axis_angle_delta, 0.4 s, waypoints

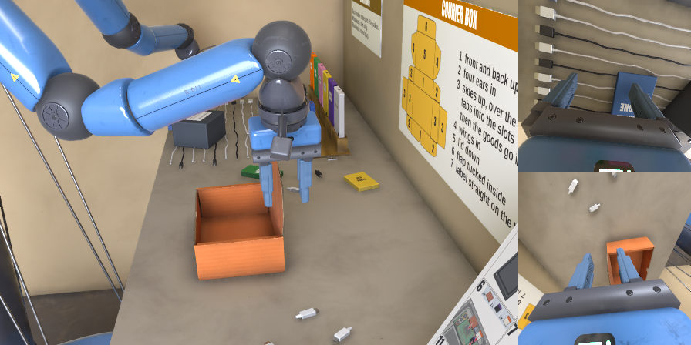R 606 -225 191, -3 18 -98, -97 -23 -1, 44. L 274 753 51, 29 6 -95, 20 -98 0, 94. Base. Camera 683 -981 557, -14 91 -40, 99 12 -6

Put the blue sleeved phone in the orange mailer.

right position: 0.0 -0.1 0.1
left position: -3.8 -8.2 -0.6; rotation: -0.23 0.89 0.39 6.0
base: 0.0 0.0 0.0
